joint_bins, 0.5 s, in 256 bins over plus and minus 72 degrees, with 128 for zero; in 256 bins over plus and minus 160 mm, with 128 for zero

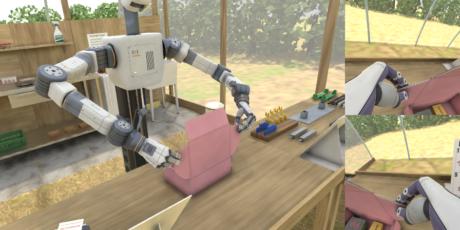R joints 85 51 -118 85 -5 10 150, 633 -186 201, -1 74 -67, 100 2 0, 0, tips 15 38 124, 24 51 126, 6 52 125, -10 42 56, -22 41 51. L joints 39 49 -51 92 73 -31 45, 620 165 201, 5 -74 -67, -100 -6 0, 0, tips 15 -41 124, 23 -54 125, 6 -55 125, -10 -42 56, -22 -41 51. Torso joints 818. Base. Camera 1262 -624 669, -77 53 -36, 59 81 -7

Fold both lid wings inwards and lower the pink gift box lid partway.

122 135 135 153 145 81 123 0 128 128 128 128 128 128 128 128 128 128 128 128 128 128 128 107 121 146 149 55 112 197 0 128 128 128 128 128 128 128 128 128 128 128 128 128 128 128 128 128 128 128
